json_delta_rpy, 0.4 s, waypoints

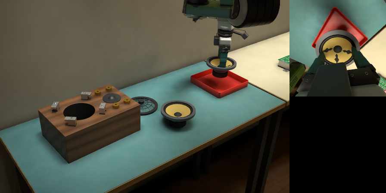R 424 -602 933, 0 0 -100, 19 -98 0, 87. Base. Camera 329 967 1650, 25 -82 -51, -96 -29 0

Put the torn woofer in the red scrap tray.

{"arm": {"position": {"x": 0.9, "y": -0.1, "z": 0.5}, "rotation": {"roll": -0.1, "pitch": 0.0, "yaw": 0.0}, "grip": 1.00}}
